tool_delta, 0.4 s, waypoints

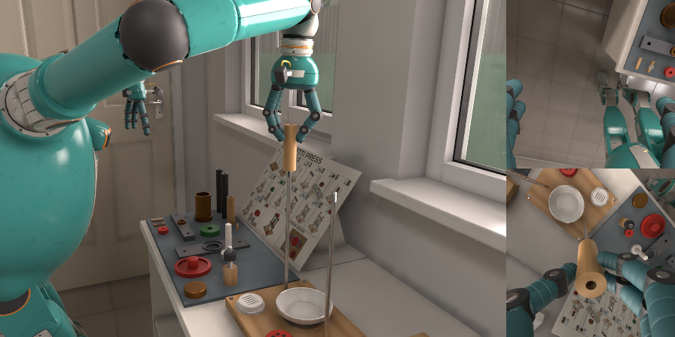R 73 147 793, -4 100 4, -93 -5 37, 17, tips 0 -20 145, 12 14 146, -12 14 147. L -374 234 1345, 0 100 0, 57 0 -82, 126, tips 0 75 145, 12 -74 147, -12 -74 147. Base. Camera 521, 0 27 96, 100 -1 0

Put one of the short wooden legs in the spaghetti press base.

R501502512500500500485t500507499i500492497m500497499 B500500500
